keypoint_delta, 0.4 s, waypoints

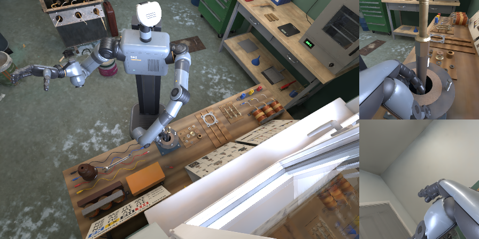R -548 715 513, -5 -17 -98, -89 -43 12, 96, tips 17 -13 122, 29 106 123, 6 107 125, -18 107 121. L 37 1241 478, 47 82 -32, -43 -11 -90, 14, tips 17 -22 124, 25 -62 124, 6 -44 72, -13 -40 64. Base. Camera 1344, 11 88 46, 99 -12 0

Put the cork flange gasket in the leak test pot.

R502499501499500500499500501 L494476491510503509515496521t499497500i501485502m500500503r500500502 B500500500
